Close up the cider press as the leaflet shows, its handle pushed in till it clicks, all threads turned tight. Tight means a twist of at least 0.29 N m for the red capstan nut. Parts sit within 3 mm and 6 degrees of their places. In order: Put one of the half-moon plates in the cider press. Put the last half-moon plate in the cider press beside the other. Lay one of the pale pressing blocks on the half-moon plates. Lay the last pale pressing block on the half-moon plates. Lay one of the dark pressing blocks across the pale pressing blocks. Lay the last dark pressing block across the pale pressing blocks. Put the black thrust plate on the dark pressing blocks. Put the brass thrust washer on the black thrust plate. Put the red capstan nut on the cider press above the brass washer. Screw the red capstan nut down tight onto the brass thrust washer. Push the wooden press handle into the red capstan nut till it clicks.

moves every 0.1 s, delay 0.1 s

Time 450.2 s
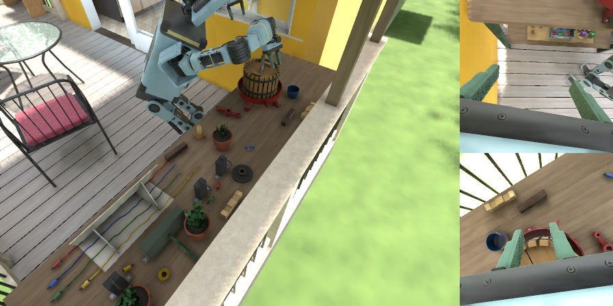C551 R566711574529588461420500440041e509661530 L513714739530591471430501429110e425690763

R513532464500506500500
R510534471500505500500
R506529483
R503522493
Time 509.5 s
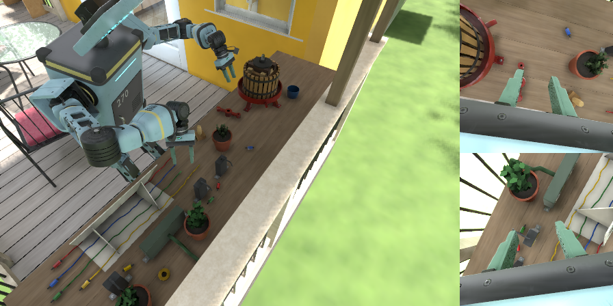C551 R451714405503589455400500493059e404646371 L501714548535591476444500417040e432678619

B503478499
B503481500
B502484501
B501487500
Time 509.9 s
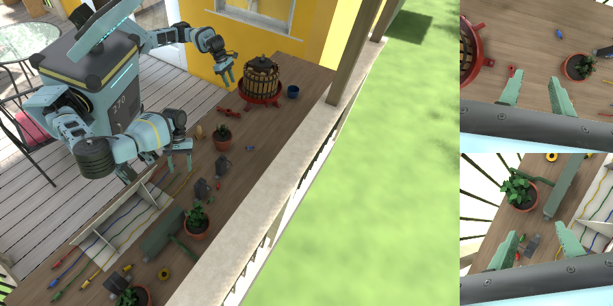C551 R450714397503589455400500493059e403646364 L500714540535591476444500417040e431678611

B501491500
B501495500
hold
hold
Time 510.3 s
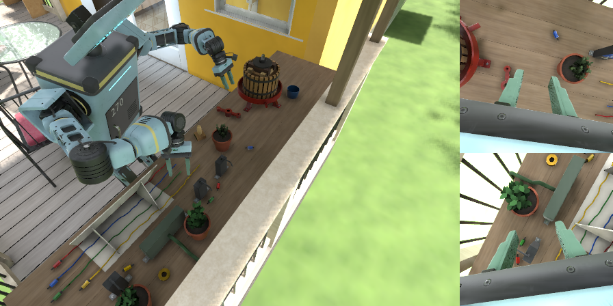C551 R450714394503589455400500493059e402646360 L499714537535591476444500417040e430678607

hold
hold
hold
R498504490500501500514 L500509504500499501532
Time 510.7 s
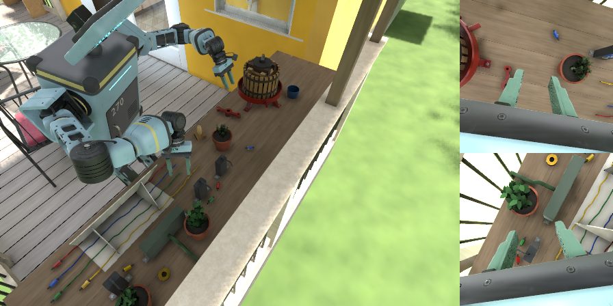C551 R450714394503589455400500493059e402646360 L499714537535591476444500417040e431678607

R496508478500502500500 L500520510501497502500
R494512466500505500500 L499531515503493504500
R492514458501509500500 L498537518504489506500
R491517453501512500500 L498540519504487508500
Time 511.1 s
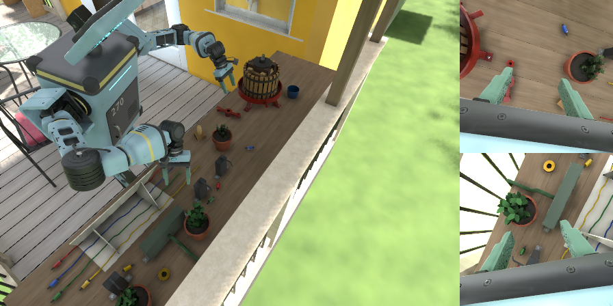C551 R447718380499589455400500501073e395649353 L499726543532593483453500412072e429681608

R490518451501513500500e476509484 L498540520504486509500
R490517451501514500500e477507486 L498541520504486509500
R491516452500514499500e479508488 L497541519504486510500
R490518453500514500500e482510490 L497541519503486510500
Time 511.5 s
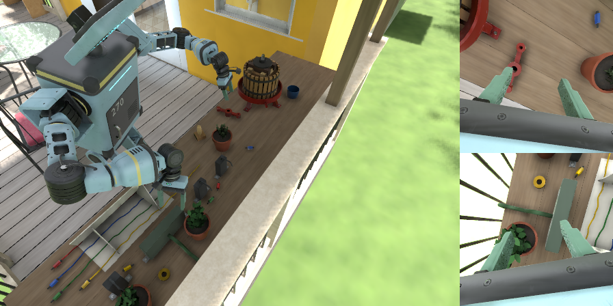C551 R443725361491590457402500519073e386652348 L498742550522597493470500405072e429684607

R490521454501514500500e484511492 L497540518502486509500
R491524455501514499500e488511494 L497541517502486509500
R492526457501514499500 L497541515502486510500
R492531460501513500500 L497541513501488509500
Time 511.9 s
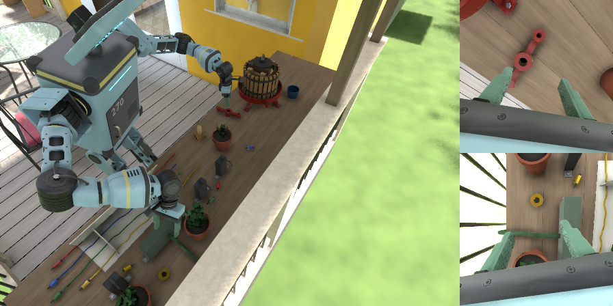C551 R439737339482591462409500542073e379658344 L496763559506600500494500400072e431692602

R493535464500513500500 L499538510500490506500
R494540469500514499500 L499531506500494503500
R495544474501514499500 L499521502
R495547479501514499500 L500509501
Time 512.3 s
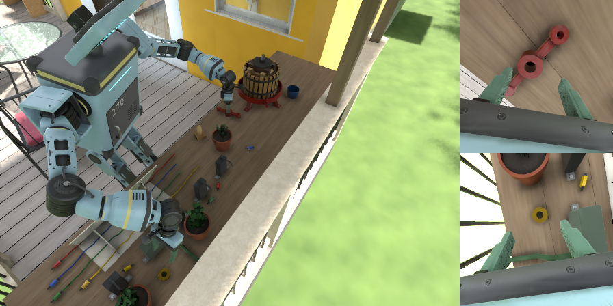C551 R436751326476591466419500558073e381665344 L496775562500600500504500400072e431697599

R496549485500513499500
R498549491500511500500 L501500500
R499546496500507500500
R499535498500503499500
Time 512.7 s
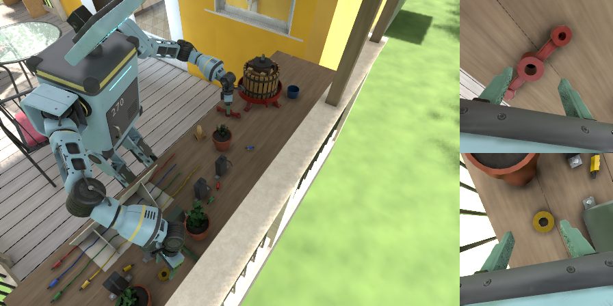C551 R434775319470591472431500572073e390681352 L496777562501600500504500400072e431698598

R500523499500501499500
R500511500
hold
R500500500
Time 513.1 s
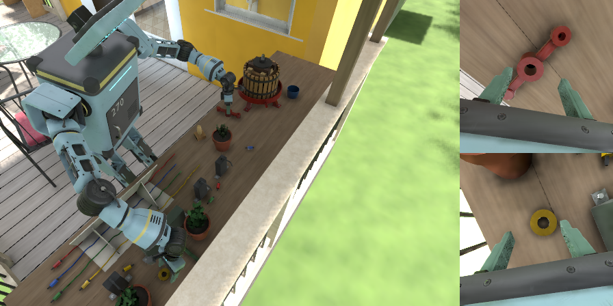C551 R434781319470591472432500573073e392685354 L496777562501600500504500400072e431698598

hold
R499501500 L500501501500500501500
R494505501 L501507505
R490511501 L502514508
R490514499 L501518506500501500500
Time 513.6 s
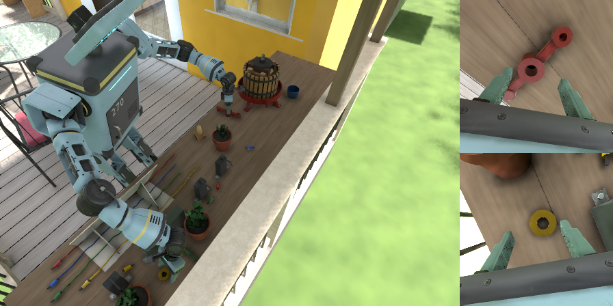C551 R433782319471591472432500573073e391686354 L496778563500600500504500400072e432698597

R493514497 L501519503
R496513497 L501516501
R497510498 L500512500
R498505498
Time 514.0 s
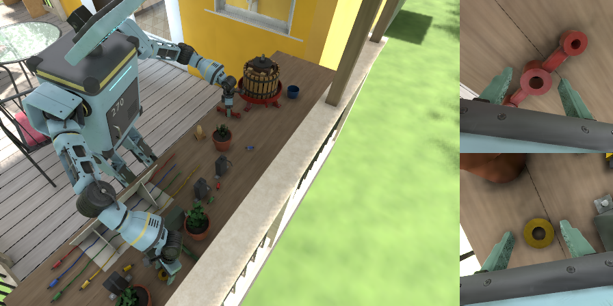C551 R430788318470591472432500573073e390689355 L497786565499600500503500400072e432702595

R499502499 L500502500
L500500500
R500500500500500500460 L500500500500500500460
R500500500500500500460 L500500500500500500460
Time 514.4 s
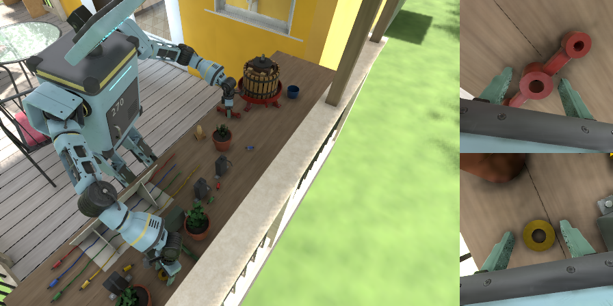C551 R429789318471591472432500573070e390690355 L496787565500600500503500400072e432702594

R500500500500500500460 L500500500500500500460
R500500500500500500460 L500500500500500500460
R500500500500500500490 L500500500500500500490
R500500500501500500490 L500500500500500500490
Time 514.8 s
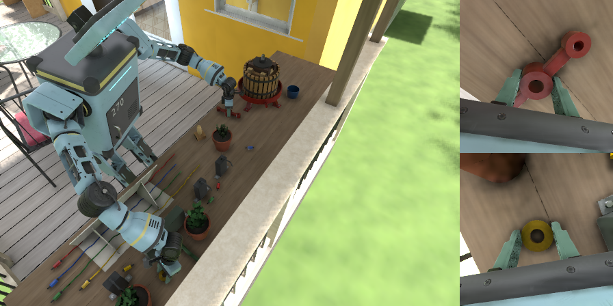C551 R430789318471591472432501573047e390690355 L497787565500600500503500400046e432702594

R500500500500500500490 L500500500500500500490
hold
hold
hold
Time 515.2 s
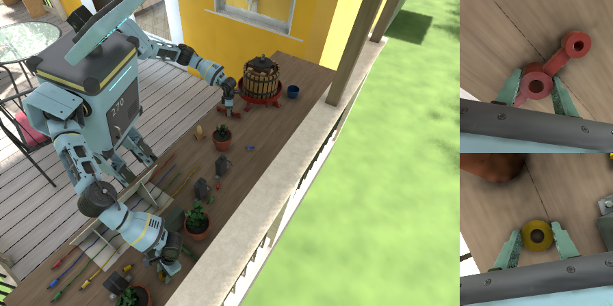C551 R430789318471591472431501573047e390690355 L497787565500600500503500400046e432702594

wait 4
R500490500e500490497 L500489500
R500478500e495480490 L500477500
R501463501500498500500 L501461500500501499500
R500457505501494501500 L497452501500503500500
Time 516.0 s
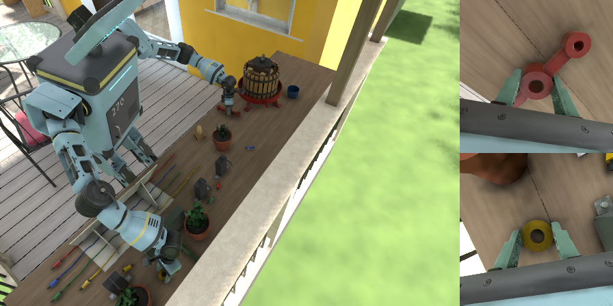C551 R430784318471591472432501573047e389685353 L497782565500600500503500400046e432700596

R504449508500490500500 L499444502500505500500
R505448513500486500500 L499444502500506500500
R506450519500484500500 L498444502500506500500
R508453523500484500500 L498442502500506500500
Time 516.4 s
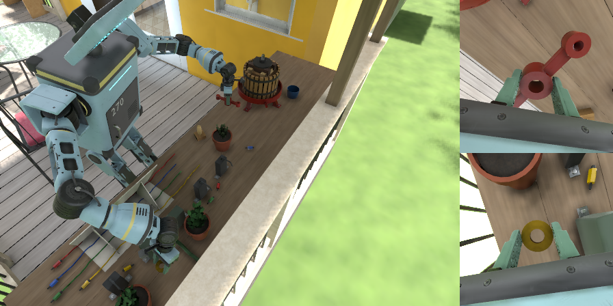C551 R431764322475591468422500562047e381671345 L496761565500600500496500400046e430691603

R509457528500485501500 L498443502500506500500
R510459532500485501500e497480498 L498443501500506500500
R512462536500484500500e501481500 L498443502500506500500
R512466539500484500500e504484502 L498443502500506500500
